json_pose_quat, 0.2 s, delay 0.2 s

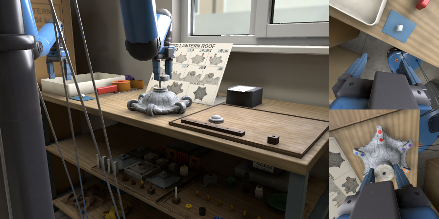R 500 -93 141, 0 0 -100, -95 30 0, 56. L 438 414 121, 0 0 -100, 0 -100 0, 94. Base. Camera -498 -594 296, 87 43 -25, 44 -90 -1
{"right": {"position": [0.500, -0.093, 0.141], "rotation": [0.002, 0.590, -0.808, -0.001], "gripper": 0.056}, "left": {"position": [0.438, 0.414, 0.121], "rotation": [0.000, -1.000, -0.001, 0.000], "gripper": 0.094}, "base": [0.000, 0.000, 0.000]}

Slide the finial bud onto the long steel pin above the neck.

{"right": {"position": [0.505, -0.077, 0.133], "rotation": [-0.001, 0.593, -0.805, 0.000], "gripper": 0.052}, "left": {"position": [0.438, 0.414, 0.120]}}
